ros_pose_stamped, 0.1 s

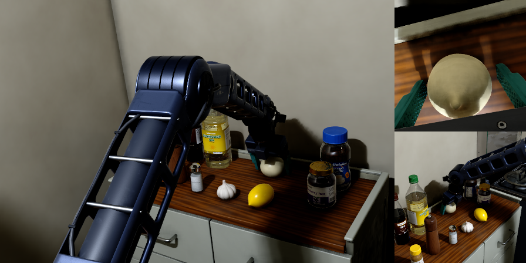R 711 733 24, 25 24 -94, 71 -71 0, 92. Camera 320 -448 643, 14 92 -36, 98 -19 -11
pose: {position: {x: 0.7109, y: 0.7327, z: 0.0239}, orientation: {x: -0.909, y: -0.378, z: -0.162, w: 0.066}}
gripper: {position: 0.0924}

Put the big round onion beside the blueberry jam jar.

pose: {position: {x: 0.7109, y: 0.7326, z: 0.0237}, orientation: {x: -0.909, y: -0.378, z: -0.162, w: 0.066}}
gripper: {position: 0.0654}
